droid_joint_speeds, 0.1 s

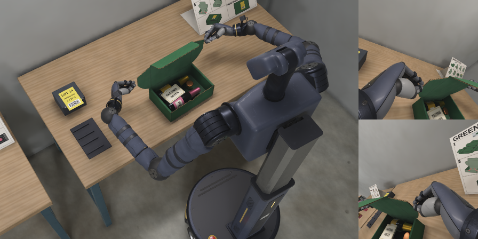R joints 48 42 -60 69 140 -37 -10, 630 -136 980, -14 93 -34, 99 15 1, 0, tips 15 42 124, 21 51 126, 4 50 125, -12 51 122, -27 53 109. L joints 9 31 12 86 92 -61 11, 563 304 979, 14 -93 -35, -99 -15 0, 0, tips 15 -41 123, 22 -51 126, 4 -49 125, -13 -51 122, -28 -53 109. Torso joints 765. Base. Camera -468 717 2502, 43 -28 -86, -50 -87 4

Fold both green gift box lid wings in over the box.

[-0.01, -0.01, -0.01, 0.03, -0.01, 0.03, 0.02, 1.00, 0.000, 0.000, 0.000, 0.000, 0.000, 0.000, 0.000, 0.000, 0.000, 0.000, 0.000, 0.000, 0.000, 0.000, 0.000, 0.00, -0.01, -0.02, 0.03, -0.02, 0.02, 0.02, 0.99, 0.000, 0.000, 0.000, 0.000, 0.000, 0.000, 0.000, 0.000, 0.000, 0.000, 0.000, 0.000, 0.000, 0.000, 0.000, 0.000, 0.000, 0.000, 0.00]
